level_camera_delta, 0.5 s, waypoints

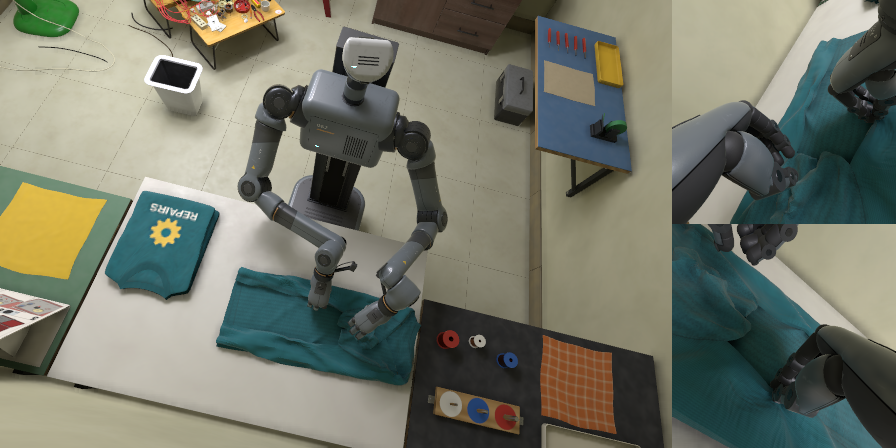R 114 1293 243, 0 100 -1, -22 -1 -98, 0, tips 16 39 123, 24 49 125, 6 49 125, -13 48 121. L 230 1212 163, -5 100 -5, 79 7 61, 11, tips 17 -33 123, 25 -61 124, 6 -60 125, -14 -61 121. Base. Camera 1324, 12 92 38, 99 -13 0

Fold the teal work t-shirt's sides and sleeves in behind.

R497499483518500496501t508540476i498475486m500486492r500500500 L500500500t501500500i500500500m500499500r500500500 B500500500
